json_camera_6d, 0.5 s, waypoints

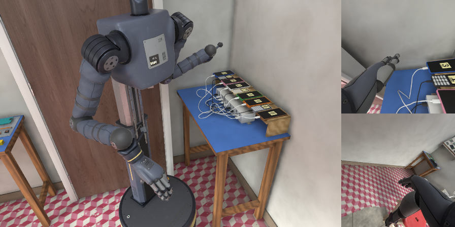R -53 261 821, 5 84 54, 87 22 -43, 96, tips 15 -12 123, 21 106 124, 4 106 125, -13 107 122, -28 104 102. L 242 -299 1560, 30 65 69, 60 44 -67, 28, tips 61 -102 73, 26 -141 99, 4 -149 107, -17 -139 103, -42 -116 92. Base. Camera 830, -5 -84 -54
{"right": {"position": [-0.053, 0.261, 0.821], "rotation": [0.482, -0.495, 0.723, 0.875, 0.225, -0.429], "gripper": 0.096, "thumb": [0.015, -0.012, 0.123], "index": [0.021, 0.106, 0.124], "middle": [0.004, 0.106, 0.125], "ring": [-0.013, 0.107, 0.122], "little": [-0.028, 0.104, 0.102]}, "left": {"position": [0.242, -0.299, 1.560], "rotation": [0.743, -0.618, 0.256, 0.596, 0.439, -0.673], "gripper": 0.028, "thumb": [0.061, -0.102, 0.073], "index": [0.026, -0.141, 0.099], "middle": [0.004, -0.149, 0.107], "ring": [-0.017, -0.139, 0.103], "little": [-0.042, -0.116, 0.092]}, "base": [0.000, 0.000, 0.000]}

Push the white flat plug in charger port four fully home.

{"right": {"position": [-0.053, 0.261, 0.820], "rotation": [0.482, -0.495, 0.723, 0.875, 0.225, -0.429], "gripper": 0.096, "thumb": [0.015, -0.012, 0.123], "index": [0.021, 0.106, 0.124], "middle": [0.004, 0.106, 0.125], "ring": [-0.013, 0.107, 0.122], "little": [-0.028, 0.104, 0.102]}, "left": {"position": [0.242, -0.298, 1.559], "rotation": [0.745, -0.615, 0.258, 0.595, 0.439, -0.673], "gripper": 0.000, "thumb": [0.033, -0.080, 0.095], "index": [0.030, -0.114, 0.119], "middle": [0.005, -0.040, 0.068], "ring": [-0.011, -0.037, 0.061], "little": [-0.022, -0.036, 0.059]}, "base": [0.000, 0.000, -0.001]}
